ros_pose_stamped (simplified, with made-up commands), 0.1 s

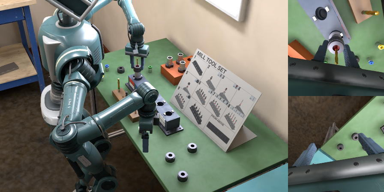R 261 -450 1029, 0 0 -100, 29 96 -1, 110. L 344 132 963, 1 0 -100, -87 49 0, 41. Base. Camera 35 -1440 2014, 17 77 -61, 98 -21 0
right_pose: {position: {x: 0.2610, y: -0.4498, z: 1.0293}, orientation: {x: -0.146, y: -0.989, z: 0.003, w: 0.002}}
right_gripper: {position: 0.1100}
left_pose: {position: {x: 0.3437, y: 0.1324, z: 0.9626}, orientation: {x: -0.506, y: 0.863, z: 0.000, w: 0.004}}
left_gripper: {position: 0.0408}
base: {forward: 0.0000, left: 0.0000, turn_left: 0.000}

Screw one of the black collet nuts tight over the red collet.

right_pose: {position: {x: 0.2613, y: -0.4499, z: 1.0293}, orientation: {x: -0.146, y: -0.989, z: 0.002, w: 0.002}}
left_pose: {position: {x: 0.3436, y: 0.1313, z: 0.9626}, orientation: {x: -0.294, y: 0.956, z: 0.001, w: 0.002}}
left_gripper: {position: 0.0303}
